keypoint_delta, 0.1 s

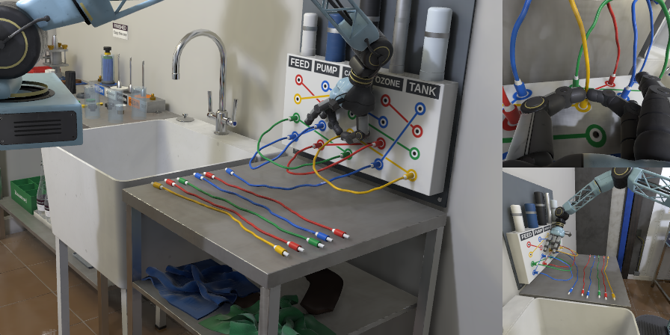R 264 438 1712, -13 91 39, -66 -38 65, 0, tips 0 -12 161, 30 95 176, 0 10 162, -30 95 176. Base. Camera 1436, 1 30 95, 100 -5 0

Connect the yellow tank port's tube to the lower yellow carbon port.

R503498504497502495498503495t500525480i500499500m500466472r500499500 B500500500
